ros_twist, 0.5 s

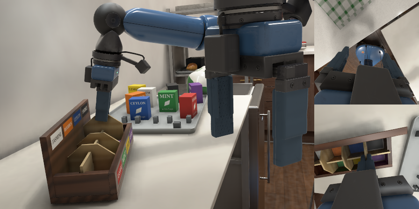R 615 -307 101, 18 -10 -98, -44 -90 1, 4. L 562 156 165, 0 0 -100, 0 -100 0, 94. Base. Camera 787 418 287, -39 -89 -23, -91 42 -8

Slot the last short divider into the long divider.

right_twist: {linear: {x: 0.001, y: 0.000, z: -0.040}, angular: {x: 0.00, y: 0.00, z: 0.00}}
right_gripper: {position: 0.014}
left_twist: {linear: {x: 0.000, y: 0.000, z: 0.000}, angular: {x: 0.00, y: 0.00, z: 0.00}}
left_gripper: {position: 0.094}
cmd_vel: {linear: {x: 0.000, y: 0.000}, angular: {z: 0.000}}
